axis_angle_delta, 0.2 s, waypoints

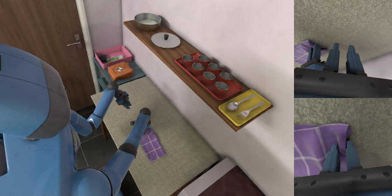R 542 158 14, 0 -1 -100, 12 99 -1, 18. L 516 344 130, 38 -27 -88, 79 60 16, 20. Base. Camera 127 -370 1147, 41 52 -75, 83 -55 7

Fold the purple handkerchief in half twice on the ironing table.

right position: 0.0 -0.2 0.0; rotation: -0.24 -0.97 0.08 0.1; gripper: 1.5
base: 0.0 0.0 0.0
